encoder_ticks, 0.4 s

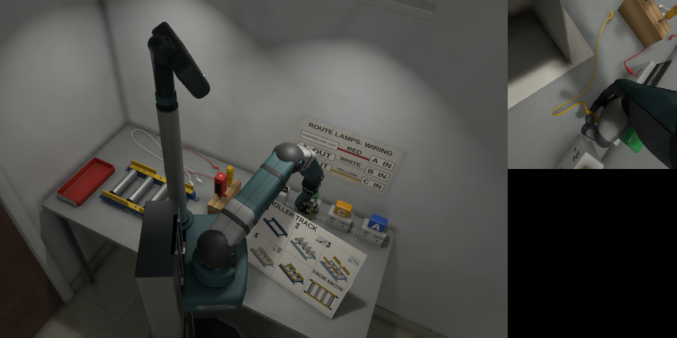R joints -48 63 82 33 -104, 463 388 106, 55 -26 -79, -69 40 -61, 1, tips 18 35 106, 19 55 108, 7 45 62. Torso joints 784. Base. Camera 55 -599 1473, 10 67 -73, 100 -7 7
1507,2763,2981,2419,861,1,18,35,106,19,55,108,7,45,62,784,0,0,2048

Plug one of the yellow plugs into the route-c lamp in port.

1542,2830,2921,2415,818,0,20,46,101,22,42,99,7,45,62,784,0,0,2048
